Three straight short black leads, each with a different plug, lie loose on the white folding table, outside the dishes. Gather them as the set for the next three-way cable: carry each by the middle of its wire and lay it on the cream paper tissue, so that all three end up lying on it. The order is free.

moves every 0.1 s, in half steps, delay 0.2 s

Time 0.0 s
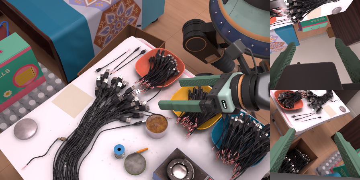C556 R491634471489549413406466493080e554644542 L518630334427558537442477422080e610647319

hold
L497500504502502502500
L492500509505508505500
L487502516511514506500
L479504524516520509500
L475506532518526514500
L472508537518530514497
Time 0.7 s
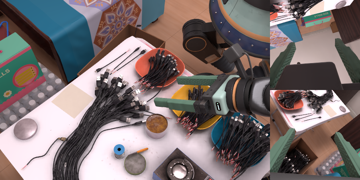C556 R491634471489549413406466493080e554644542 L516630337428553545437479425080e609648320

L471508543516532513500
L470510547512532513492
L469514553506532511500
L468518559500534512492
L469520563494534511500
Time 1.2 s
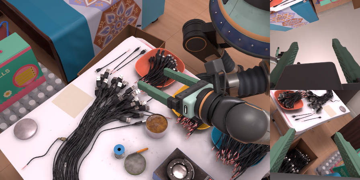C556 R491634471489549413406466493080e554644542 L508632348440536571420480443069e602651320

L470522567488532508493
L470526569482530507500
L472528566478528508493
L475528562474524507500e442480494
L478528559470520506494e441482500
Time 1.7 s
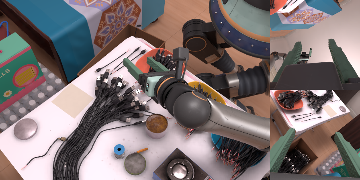C556 R491634471489549413406466493080e554644542 L500638366461540583409469473050e588647317

L480528557468518506500
L481528553468516506494
L481528551467516503500
L482528547467514503495
L485526544466512505500
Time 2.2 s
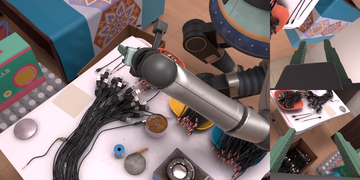C556 R491634471489549413406466493080e554644542 L494646382474561575408460501035e572642317

L487526542466512505494
L485526542467512503500
L486528538467512503495
L488528538466512505500
L489528534466512505494
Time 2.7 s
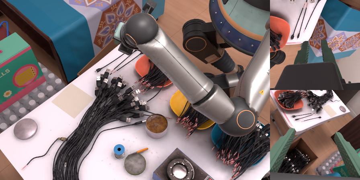C556 R491634471489549413406466493080e554644542 L490654394480581554411461526020e555640325

L489528533464512505500
L490528531464510505500
L490528531466510505500
L490530529467512503500
L493532525467512503500
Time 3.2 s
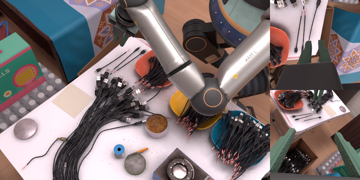C556 R491634471489549413406466493080e554644542 L487662403480594527417469547013e541637337

L493532523467512503500e467480542
L494536521467514503500e468474538
L492538517467514503500
L494544511467514503500
L495548505469514504500
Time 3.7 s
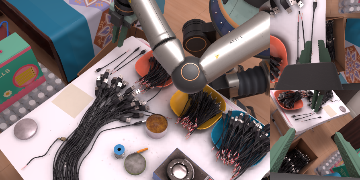C556 R491635471489549413406466493080e554644542 L485671409479598498425485564013e531633349

L496548499477514502500
L499540496485510501500
L499526494492506500500
L500512498
hold
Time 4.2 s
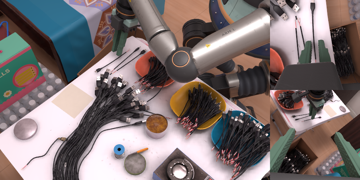C556 R491634471489549413406466493080e554645542 L484682409475595479433499574013e529634358

hold
hold
L498502498
L495504495
L493506493
L493506493
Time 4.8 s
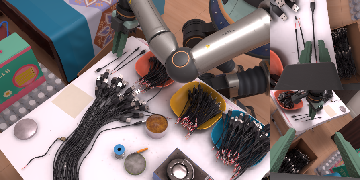C556 R491634471489549413406466493080e554645542 L483683409475595478434500575013e529635358

L493506493500502500500
L493506494
L493506494
L493506493
L493506493
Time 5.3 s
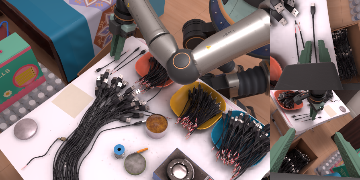C556 R491634471489549413406466493080e554645542 L482685407475595479434500575013e529635357

L493508494
L493508494
L495508495500502500500
L498510498
L500510500
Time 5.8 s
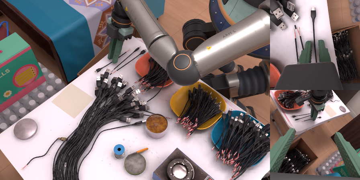C556 R491634471489549413406466493080e554645542 L480687406475595479434500575013e530635356

L500510500
L500500500
hold
hold
hold
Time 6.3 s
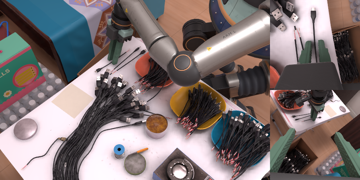C556 R491635471489549413406466493080e554645542 L480688405475595479435500576013e530636356

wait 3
L500502500500500500487
hold
L500502502
L500502502
L500500500
L500490500
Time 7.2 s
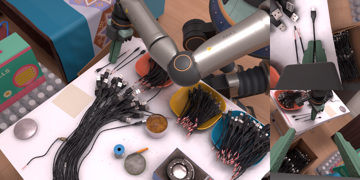C556 R491634471489549413406466493080e554645542 L480688405475595479435500576003e530636356

L500476500
L498458498
L495450493
L495458493
L495472493
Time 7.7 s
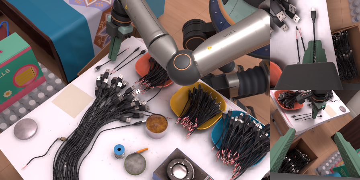C556 R491635471489549413406466493080e554645542 L479683405475595479435500576002e529634356

L497484495
hold
hold
hold
L491490492500498500500
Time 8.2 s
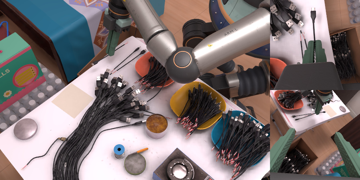C556 R491634471489549413406466493080e554645542 L479676404475595479435500576002e528631355

L481476482500494500500
L466464465500490500500
L455462452500486500500
L444474442500486500500
L436488434500486502500
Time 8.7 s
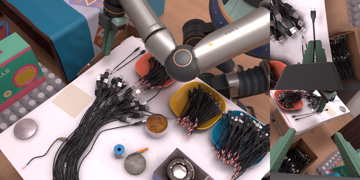C556 R491634471489549413406466493080e554645542 L474672400476595478432500573002e527628354

L432496431500484502500
L432500431500484502500e491476506
L434508434500486502500e487476516
L437520436500486502500
L452546454500490502500
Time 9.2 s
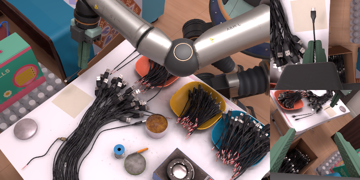C556 R491635471489549413406466493080e554645542 L458668382480595475422500562002e526622354

L467570471
L483572484
L491558492
L496540499
L498526500
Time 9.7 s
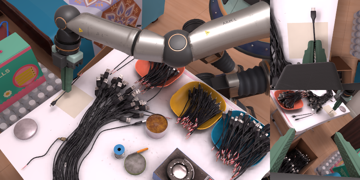C556 R491635471489549413406466493080e554644542 L446681370482595473417500556002e524623361

L500512500
hold
hold
hold
L500500500500500500510
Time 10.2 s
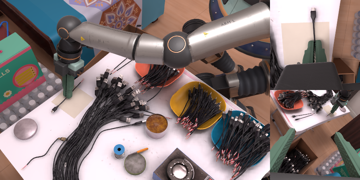C556 R491634471489549413406466493080e554644542 L446687370481594473417500556002e524626362

L500500500500500500506
hold
hold
L502490502
L503472505
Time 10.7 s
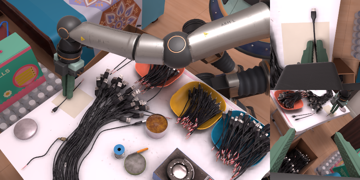C556 R491634471489549413406466493080e554644542 L446687370481594473417500556006e524626362

L508450512
L520430520
L538430534500502498503e502480472
L557452550500506498500e509494467
L571480561500508498500e512510472
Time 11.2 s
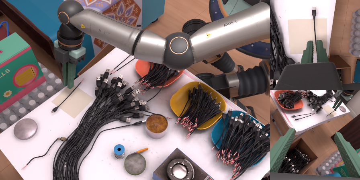C556 R491634471489549413406466493080e554644542 L449675374481594473418499557006e525623359

L580494567500508498500
L582502568500508498500
L582504568500508498500
L580506567500508498503e500500500
L582508570500508498500e493480503
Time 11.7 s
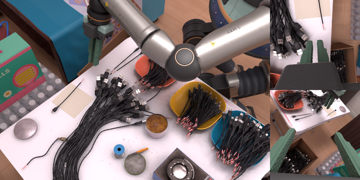C556 R491634471489549413406466493080e554645542 L469670391479594475422499563009e527626352

L577522565500508498500e491474506
L568544557500506498500e491486513
L549552541
L530546524
L514532513
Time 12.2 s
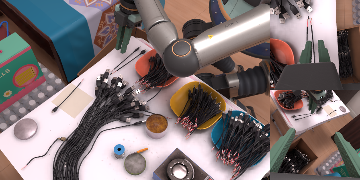C556 R491635471489549413406466493080e554645542 L489677407477594476426500568012e526623354

hold
L502502500
hold
hold
L493514493
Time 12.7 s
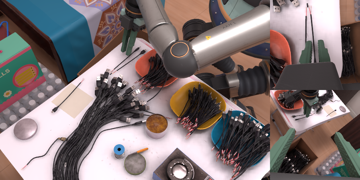C556 R491634471489549413406466493080e554645542 L491682409478595476426500568012e526626355

L487526485
L487528485
L492522490
L495516495
hold
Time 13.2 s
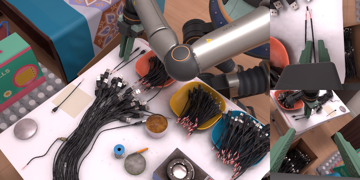C556 R491634471489549413406466493080e554645542 L489687407478595476426500568012e527628354

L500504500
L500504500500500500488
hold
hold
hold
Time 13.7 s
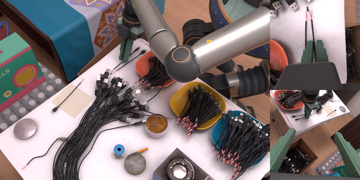C556 R491634471489549413406466493080e554645542 L489688406478595476426500568003e528629354

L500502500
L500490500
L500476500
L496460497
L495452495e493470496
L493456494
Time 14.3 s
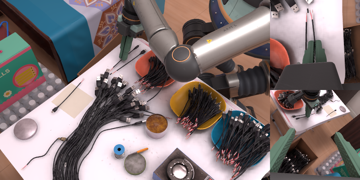C556 R491635471489549413406466493080e554645542 L489685406478595476426500568002e528628354

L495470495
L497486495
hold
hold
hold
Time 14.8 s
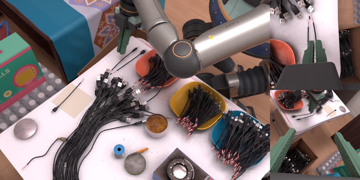C556 R491634471489549413406466493080e554645542 L488676405478595476426500568000e526623353

hold
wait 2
L501512504500498500510
L502522509500494500512
L504526511500492500500
L504524511500494500500
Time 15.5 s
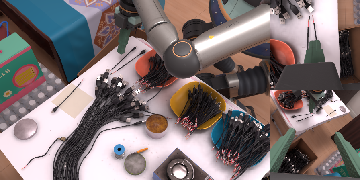C556 R491634471489549413406466493080e554645542 L488677405478595476426500567000e526623353

L503514505
hold
L500500500
hold
hold
